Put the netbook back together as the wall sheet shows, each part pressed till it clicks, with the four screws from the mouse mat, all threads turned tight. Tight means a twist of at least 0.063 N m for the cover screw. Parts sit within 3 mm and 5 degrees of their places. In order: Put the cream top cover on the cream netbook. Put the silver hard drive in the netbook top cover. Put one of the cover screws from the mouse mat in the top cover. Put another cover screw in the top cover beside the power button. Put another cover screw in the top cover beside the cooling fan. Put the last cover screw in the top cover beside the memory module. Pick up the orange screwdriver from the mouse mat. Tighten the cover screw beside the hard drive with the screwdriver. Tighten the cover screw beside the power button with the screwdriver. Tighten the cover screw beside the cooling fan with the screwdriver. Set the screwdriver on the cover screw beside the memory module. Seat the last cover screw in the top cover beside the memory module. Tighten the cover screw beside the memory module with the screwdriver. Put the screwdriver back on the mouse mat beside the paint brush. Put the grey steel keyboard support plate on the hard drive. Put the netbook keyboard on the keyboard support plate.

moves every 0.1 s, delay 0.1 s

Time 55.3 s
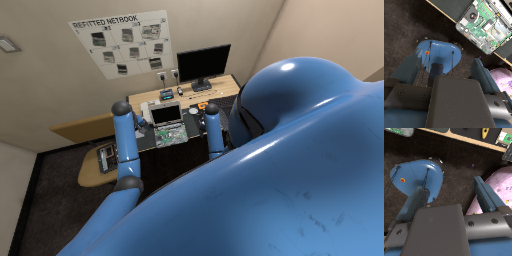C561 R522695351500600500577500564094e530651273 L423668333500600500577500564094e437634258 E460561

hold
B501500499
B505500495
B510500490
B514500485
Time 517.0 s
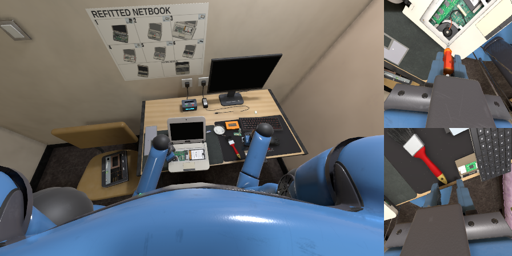C560 R581691320499600499599501489033e550651249 L464689305499600500568501427020e439651231 E495560

L500500500500445500500
L500500499500445500500
L500500500500446500500
L500500500500445500500
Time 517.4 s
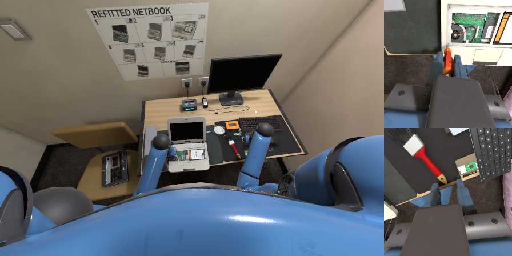C560 R581691320499600499599501489033e550651249 L464689305499600500600501502020e439651232 E495560

L500500500501445500500
L500500500501445500500
L500500500500446500500
L500499500500446500500
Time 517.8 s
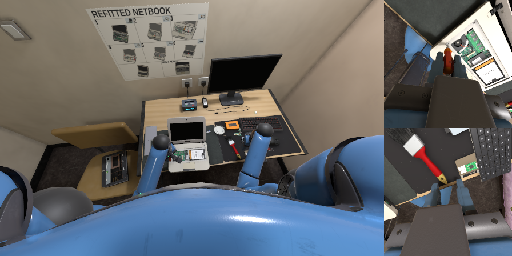C560 R581691320499600499599501489033e550651249 L464689305500600500565500576020e439651231 E495560

L500499500500445500500
L500500499500445500500
L500500499501446500500
L500500500501446500500
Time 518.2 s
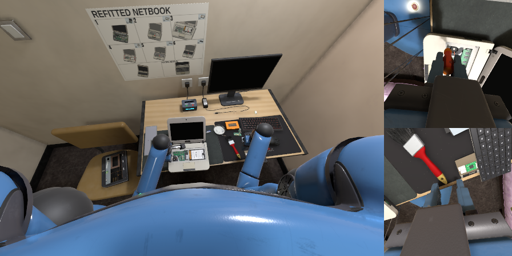C560 R581691320499600499599501489033e550651249 L464689305500600500488500599020e439651232 E495560

L500500500500446500500
L500500500500449500500
L500500500500468500500
L500500500500489500500
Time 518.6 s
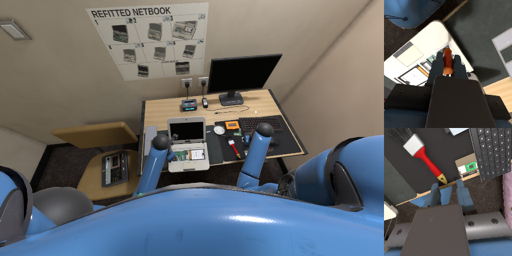C560 R581691320499600499599501489033e550651249 L464689305500600500420500560020e439651231 E495560

hold
hold
L500500500
L500502500
L500503500
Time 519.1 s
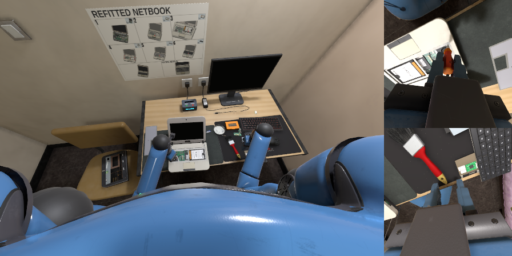C560 R581691320499600499599501489033e550651249 L464689305500600500414500551020e439651231 E495560

L500504500
hold
hold
hold
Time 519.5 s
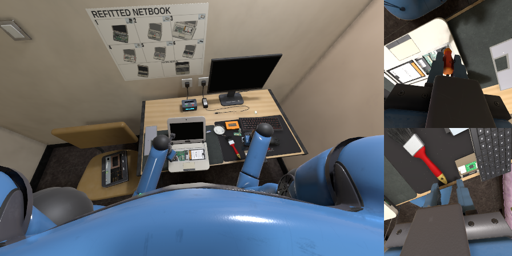C560 R581691320499600499599501489033e550651249 L464690305500600500414500552020e439651231 E495560

hold
L500500499
L500498499
hold
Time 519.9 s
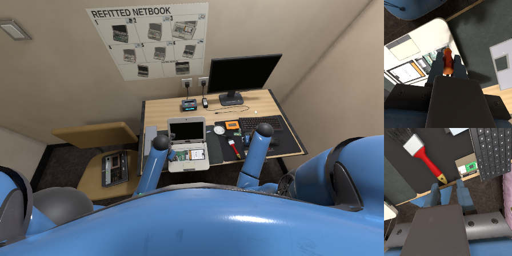C560 R581691320499600499599501489033e550651249 L464690305500600500414500552020e439651231 E495560

hold
L500501500
L500503500
hold
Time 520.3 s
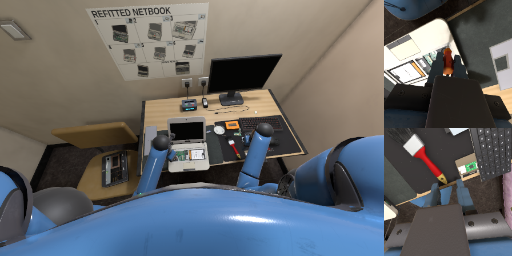C560 R581691320499600499599501489033e550651249 L464690305500600500414500552020e439651231 E495560

hold
L500502500
L500504500500503500500
L500504500500523500500
L500504500500544500500
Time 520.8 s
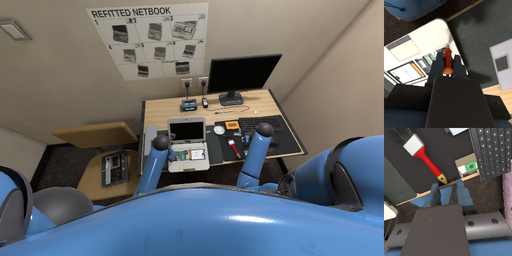C560 R581691320499600500599501489033e550651249 L464690305500600500415500553020e439651231 E495560

L500504500499553500500
L500504500499555500500
L500504500500555500500
L500504500500556500500
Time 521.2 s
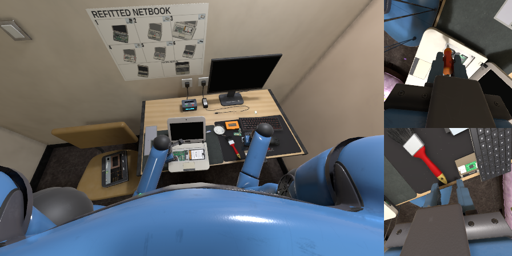C560 R581691320499600499599501489033e550651249 L464690305499600500473500596020e439651232 E495560

L500504500499556500500
L499504500499555499500
L499504500499555499500
L500504500500555500500
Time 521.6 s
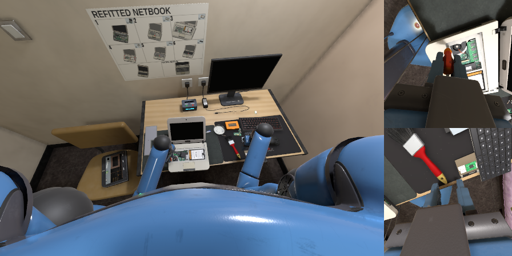C560 R581691320499600499599501489033e550651249 L464690305500600500553500585020e439651232 E495560

L500504499500556500500
L500504500500556500500
L500504500499555500500
L500504500499555500500
